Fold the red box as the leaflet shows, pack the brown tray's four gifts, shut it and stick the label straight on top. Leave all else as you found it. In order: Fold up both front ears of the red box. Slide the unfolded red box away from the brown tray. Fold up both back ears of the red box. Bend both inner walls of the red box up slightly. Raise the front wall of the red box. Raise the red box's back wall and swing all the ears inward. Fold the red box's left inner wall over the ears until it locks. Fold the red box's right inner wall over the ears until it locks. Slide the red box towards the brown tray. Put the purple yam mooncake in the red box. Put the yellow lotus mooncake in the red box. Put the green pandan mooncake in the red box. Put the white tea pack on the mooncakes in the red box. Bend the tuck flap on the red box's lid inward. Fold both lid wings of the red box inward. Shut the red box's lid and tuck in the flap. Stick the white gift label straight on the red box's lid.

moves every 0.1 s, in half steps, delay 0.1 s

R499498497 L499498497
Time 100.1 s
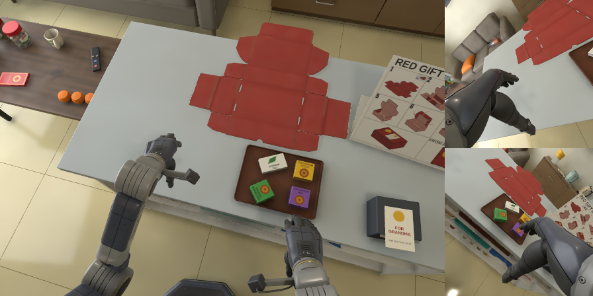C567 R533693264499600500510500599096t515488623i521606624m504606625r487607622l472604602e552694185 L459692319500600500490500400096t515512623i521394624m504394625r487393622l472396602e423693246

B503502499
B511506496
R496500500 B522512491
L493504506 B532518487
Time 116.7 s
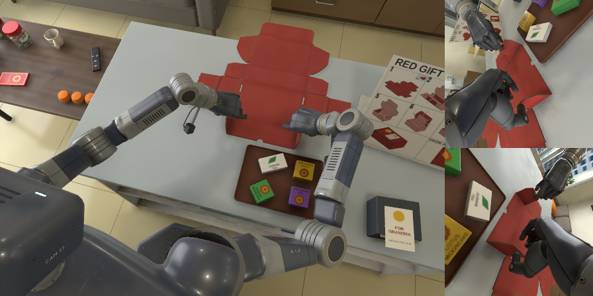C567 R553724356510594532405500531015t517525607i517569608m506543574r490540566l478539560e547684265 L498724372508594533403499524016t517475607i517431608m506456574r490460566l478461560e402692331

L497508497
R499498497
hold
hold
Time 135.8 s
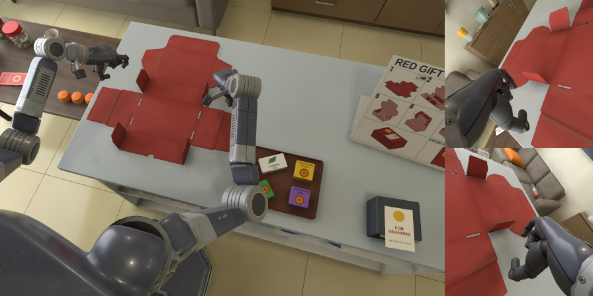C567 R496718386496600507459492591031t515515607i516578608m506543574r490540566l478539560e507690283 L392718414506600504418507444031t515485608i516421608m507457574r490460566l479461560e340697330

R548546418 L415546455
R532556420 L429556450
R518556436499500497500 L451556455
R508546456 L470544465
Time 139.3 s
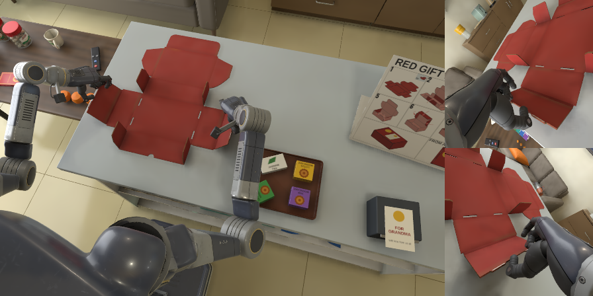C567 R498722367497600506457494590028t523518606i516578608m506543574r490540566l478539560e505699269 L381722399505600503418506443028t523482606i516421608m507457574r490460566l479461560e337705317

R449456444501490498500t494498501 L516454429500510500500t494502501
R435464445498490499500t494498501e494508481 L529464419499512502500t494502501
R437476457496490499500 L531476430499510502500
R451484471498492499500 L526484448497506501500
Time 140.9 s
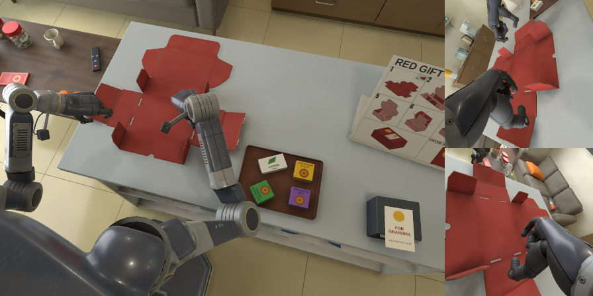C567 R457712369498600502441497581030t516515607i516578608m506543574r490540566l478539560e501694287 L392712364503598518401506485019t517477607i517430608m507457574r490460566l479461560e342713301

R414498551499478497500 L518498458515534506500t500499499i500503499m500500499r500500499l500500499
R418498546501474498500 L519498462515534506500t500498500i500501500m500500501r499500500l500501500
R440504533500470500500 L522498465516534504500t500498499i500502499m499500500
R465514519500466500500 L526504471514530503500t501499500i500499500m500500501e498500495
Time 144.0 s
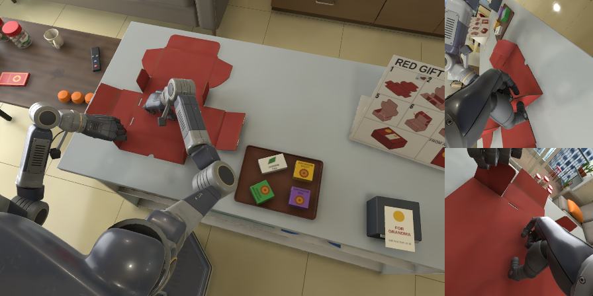C567 R435739382501600501407501536030t516515607i516577607m506543574r490540566l478539560e487690304 L401726358508594534403500523006t518469606i518440608m507457575r490460566l479461560e347715291

Lt500496500i501505500
Rt499498502 Lt500496500i500505500
Ri498508504 Lt500496500i500505500
Lt500497500
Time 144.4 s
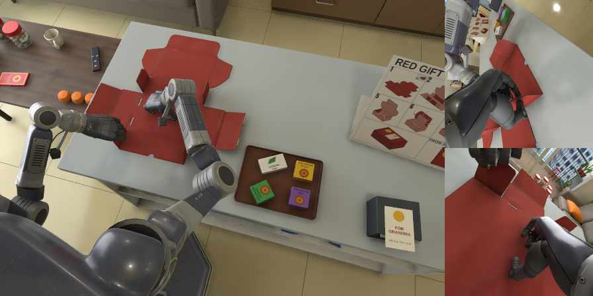C567 R435739382501600501407500536030t516515607i516578608m506543574r490540566l478539560e487690304 L401726357508594534403500523000t518466606i519446608m507457575r490460566l479461560e347715291

Lt500498498i500502498m500500499r500500499l500499499
Lt501493495i502507495m500500497r500500497l500499498
Ri498509504 Lt502487491i503512491l501500497
L506494511t502486491i502512491m500500497r500500497l501500497
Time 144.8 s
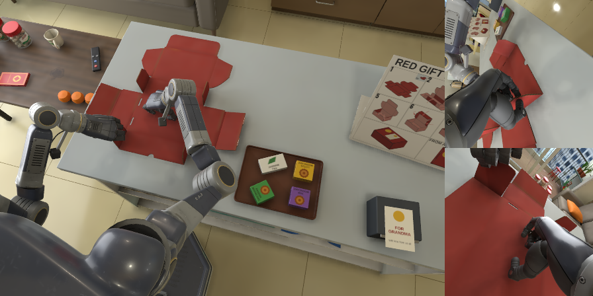C567 R435739382501600501407500536030t516515607i516578608m506543574r490540566l478539560e487690304 L401726358508594534403500523000t518464606i520449607m507457573r491460565l479461559e347715291

L515480529t502484491i501515490m500500497r500500497
Ri498509504 L520476548m500500497r500500497l500500498
L518480560m500500497r500500497l500500498
Rt500497502i498509504 L516488564501500498500i503514490m500500497r500500497l500499498
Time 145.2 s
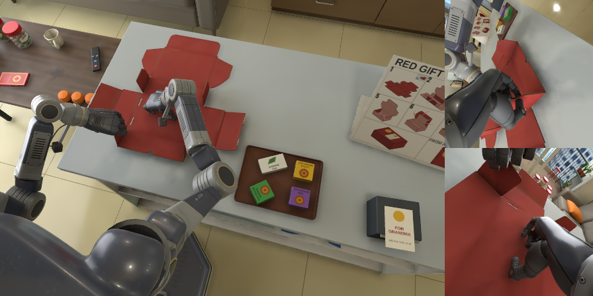C567 R435739382501600501407500537030t516516607i516578608m506543574r490540566l478539560e487690304 L404722362508594533403500523000t518463606i520449607m507457569r491460561l479461555e343713300

L517498567501500498500
Rt500496502i498509504 L517508567m500500497r499499498l500499498
L516520564
L513528556
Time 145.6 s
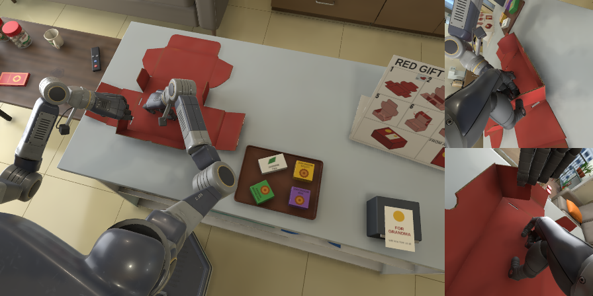C567 R435739382500600501407500537029t516516607i516579608m506543574r490540566l478539560e487690304 L408721375508594532403500524000t518463606i519449607m507456566r490460558l479460553e341708314

Ri498510504 L511532545m500499498r500499499l500499499
L508528531
Rt500495502
L502506505m500499499r500498499
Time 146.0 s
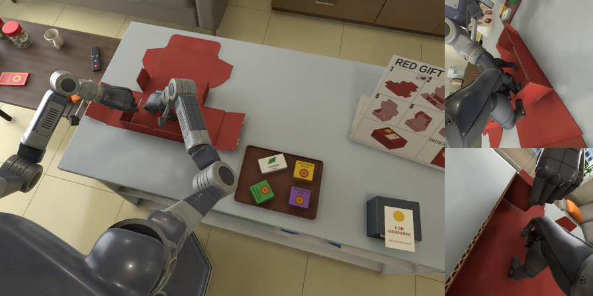C567 R435739382501600501407500537029t516516608i516579608m506543574r490540566l478539560e487690304 L410727385508594533403500523000t517463605i519449607m507456563r490459557l478458551e342705319

hold
hold
hold
L499500502500500500500
Rt500494501
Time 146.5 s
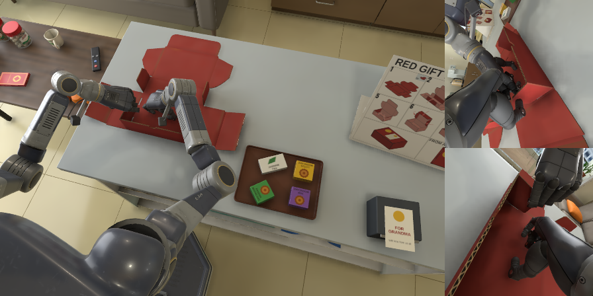C567 R435739382501600501407500537029t516516608i516578608m506543574r490540566l478539560e487690304 L410727385509594533403501524000t517463605i519449607m507455562r490457556l478458551e342705319

Ri498511504 L501502503
hold
Lt502486492i503513490
Lt501493497i501506496
L500504504t500501500i500500501
Lt500502500i500498500
Rt499494500 Lt500503500i500497500
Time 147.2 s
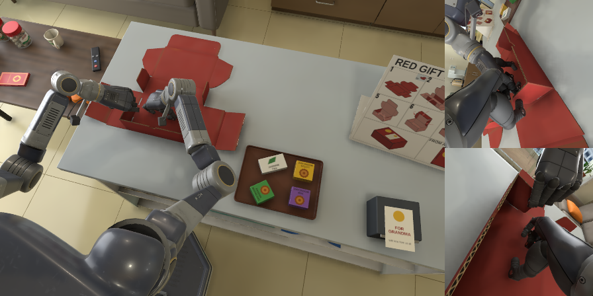C567 R435739382501600501407500536030t516515608i516579608m506543574r490540566l478539560e487690304 L410727385509594533403501524000t517464605i519449608m507455562r490457556l478458551e342705319

Ri498511503 Lt500504502i500496500
Lt500509500i499488500m500501505r500501502l500501502
Lt500510501i498485500r500502506l500501503
Lt500506501m499501511r500501505l501503504
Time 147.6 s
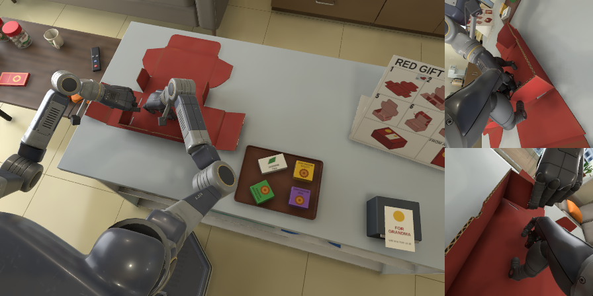C567 R435739382501600501407500536030t515515608i516579608m506543574r490540566l478539560e487690304 L410727385509594533403501523010t517472606i519439608m507455564r490458557l478459552e342705319

L500504500t500502500m499501508r500501503l501501505
Lm500501510r500500502
Lm500500510r500500502l500500503
L499504497m500499509r500500502
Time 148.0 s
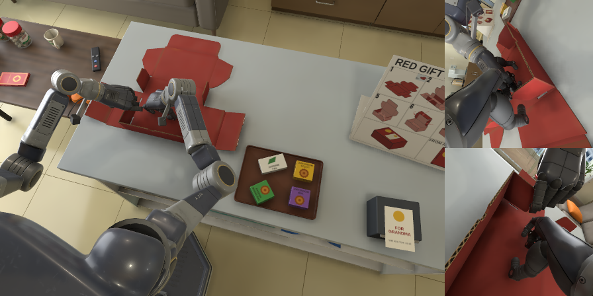C567 R435739382501600501407500536030t515515608i516579608m506543574r490540566l478539560e487690304 L410727385509594533403501523016t517476606i517431608m506457573r490459562l479460558e342705319

L497494492r500500502
Rt499494499 L497478486m500499504r500500502l500500501
L497456490m500499503
L499434502r500501501
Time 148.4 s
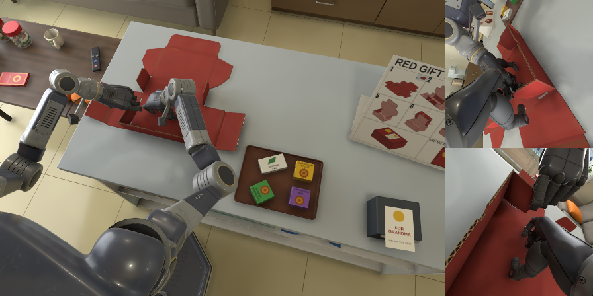C567 R435739382501600501407500536030t515515608i516579608m506543574r490540566l478539560e487690304 L410724384508594533403500524017t517476606i517431608m506456580r490459565l479461559e342705319

Rt500494499 L507434533m500501497
L516452566m500502496
L523474590m500502496
L530490601
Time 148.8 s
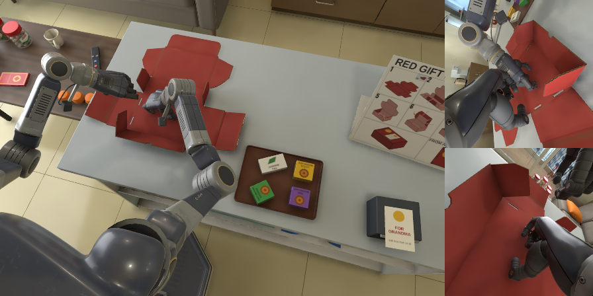C567 R435739382501600501407500537031t515515608i516579608m506543574r490540566l478539560e487690304 L411712391508594533403500523017t517476606i517431608m506457579r490460566l478461560e342698330

L534500603m500499497
Rt500494499 L534506601
Ri498510503 L527532585m500499498
Rt500493499 L518564560
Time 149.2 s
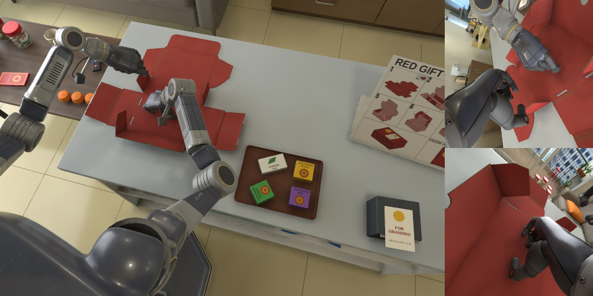C567 R435739382501600501407500536031t515515608i516579608m506543574r490540566l478539560e487690304 L418711412508594532403500524017t517476606i517431608m506457575r490460566l478461560e351684344

L508574535
L503564520
Rt500492499 L500542511
hold
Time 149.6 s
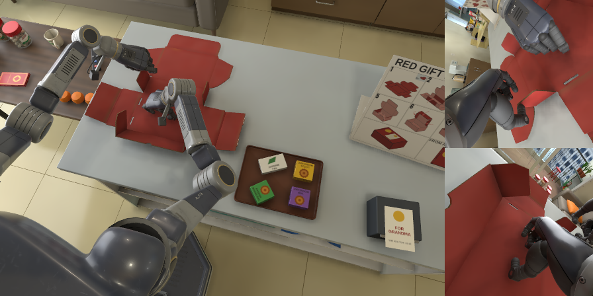C567 R435739382501600501407500536031t515515608i516579608m506543574r490540566l478539560e487690304 L421725422508594532403501524017t517476606i517431608m506456574r490460566l478461560e359680347

Rt501492499 L500504500
Ri499509503
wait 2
Ri499508503
L503502499
Rt502493499
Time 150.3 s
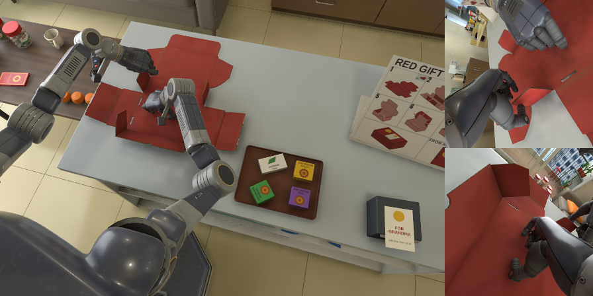C567 R435739383501600501407501536032t515514608i516580608m506543574r490540566l478539560e487690304 L421726422508594533403500524017t517476606i517431608m506456574r490460566l478461560e359680347

hold
hold
Ri499507503 Lt500495500i500505500
hold
Li500505500
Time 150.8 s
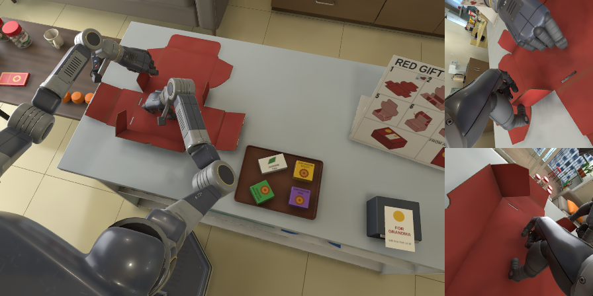C567 R435739383501600501407501536032t515514608i516580608m506543574r490540566l478539560e487689304 L421726422508594533403500524015t517475606i517432608m506456574r490460566l478461560e359681346

Lt500498500i500505500
Li500505500
Lt500498500i500505500
Rt502493499 Lt500497500i500505500
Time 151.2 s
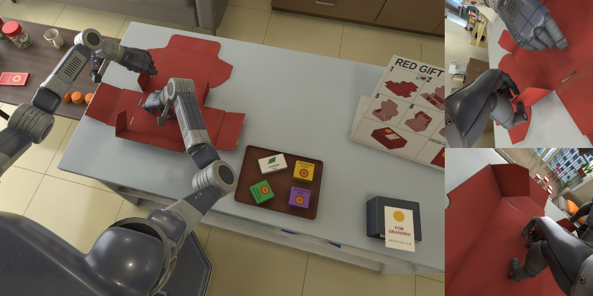C567 R435739383501600501407501536032t516514608i516580608m506543574r490540566l478539560e487689304 L421726422508594533403501524008t517470606i518439608m506456574r490460566l478461560e359681346

Ri498506503 Lt501496500i501505500
Lt501496500i501505500
Rt503492499 Lt500501500i501505499
Lt500499499i500502499
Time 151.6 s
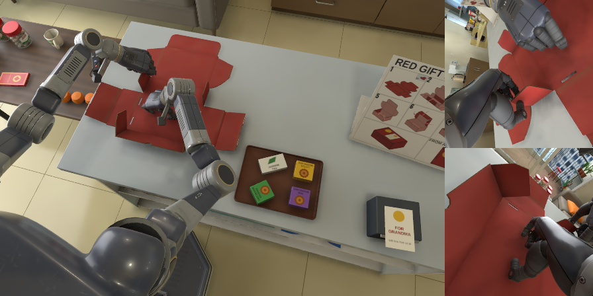C567 R435739383501600501407501536032t515513608i516579608m506543574r490540566l478539560e487689305 L421726422508594533403501524001t518467607i519445608m506456574r490460566l478461560e359681346

Rt503493499i499506502 Lt501493496i501506496m500500498r500499498l501500498
Lt501487493i502510492m500500497r500500497l501500497
Rt503493499 Lt502485491i503512491m500500497r500500497
Li502509494m500500497r500500497l501500497
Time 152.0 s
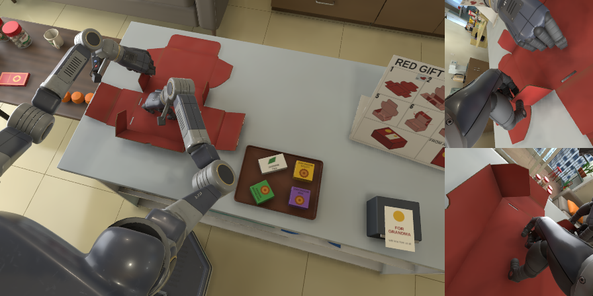C567 R435739383501600501407501536033t516513608i516579608m506543574r490540566l478539560e487689305 L421726422508594533403500524000t518465605i520450605m506455573r490460563l479461557e359680346

Lt502483491i502512493m500500497r500500497
L500496494m500500497r500500497l500500498
L495484479m500500497r500500497l500500498
L488476463500502500500t501488493i501509494m500500497l500500498e463524484
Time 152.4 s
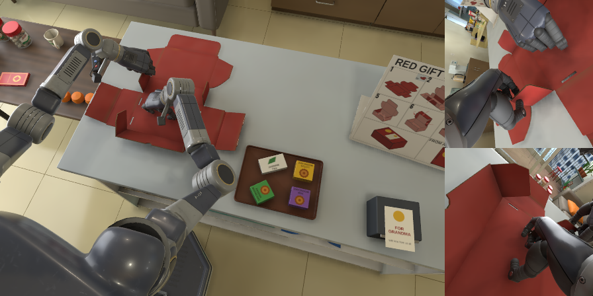C567 R435739383501600501407501536033t516513608i516579608m506543574r490540566l478539560e487689305 L421726422509594533403501524000t518464606i520450606m506455569r491460560l479461555e359681346

L484478451t501490494i501508495m500500497r499499498l500499498
L485486445t502489493i502510493m500500497
L485494443t503487492i502511491m500500497r500499499l500499499
L486502441t503486492i502513490m500500497r500499499l500499499
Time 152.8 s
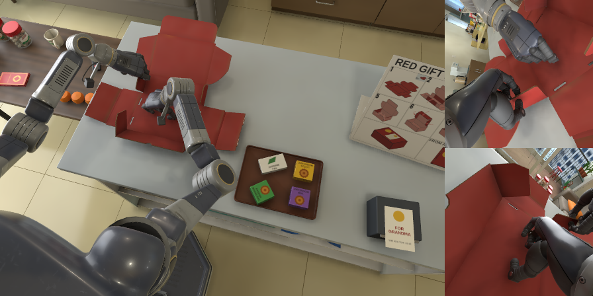C567 R435739383502600501407501536033t516513608i516579608m506543574r490540566l478539560e487689305 L418721413509594534403501524000t516463606i520450607m506455565r490459558l479460552e351688341

L485512443t503485491i503514489
Ri498506502 L486522446r500499499l500499499
L488532448r500499499
L489536455r500498499
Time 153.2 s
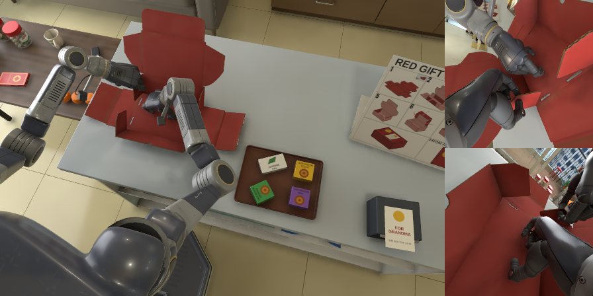C567 R435739383502600501407501536033t516513608i516579608m506543574r490540566l478539560e487689305 L415722402509594534403501524000t517463606i520449607m506455563r490458556l478459551e346696333

L494536472
L498536489
L499536497
L499534504
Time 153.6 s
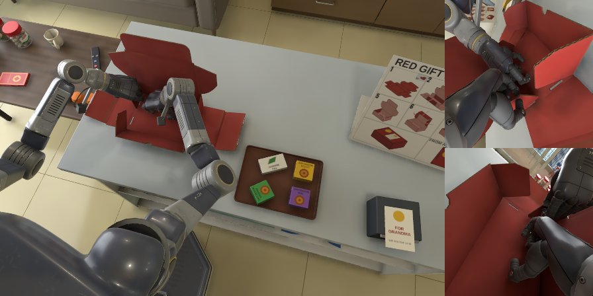C567 R435739383502600501407501536033t516513608i516579608m506543574r490540566l478539560e487689305 L413727395510594534403501524000t518464606i520450607m506455563r490457556l478458551e345701327

Li503513491
Rt504493499i499504502 L499528504
hold
Ri499504503
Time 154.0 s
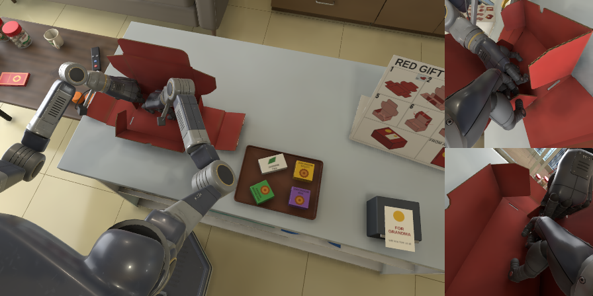C567 R435739383502600501407501536033t516513608i516580608m506543574r490540566l478539560e487689305 L413729395509594534403501524000t517464605i520449605m506455563r490457556l478458551e345701326

R507520492t503487505i498512511
R512496490496502500500t504482511i498521517
R518468487496506500500t501479511i499515516
R522444487496514499500t498494509i501510508
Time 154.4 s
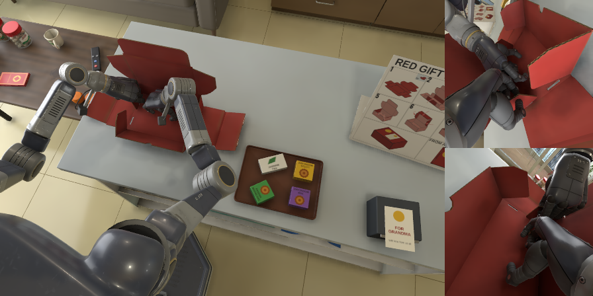C567 R437735381500600501407500537052t519498617i514587624m506543574r490540566l478539560e489689303 L413729395509594534403501524000t517464605i520449605m506455562r490457556l478458551e345701326

R524416488496522500500t497502505i502500501
R529406481494528504500t499508503i501500499e538486485
R530416477492532510500t499505502
R528432478491532514500t498502501
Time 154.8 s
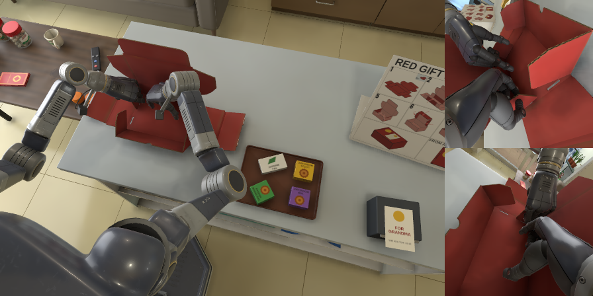C567 R442718378498600497415499553056t517497624i515594626m506543574r490540566l478539560e496688300 L413729395509594534403501524000t517464605i520449605m506455562r490457556l478458551e345702326

R523446479491532514500t498501500
R520458482488532515500
R519466484487530518500
R518474486487526523500
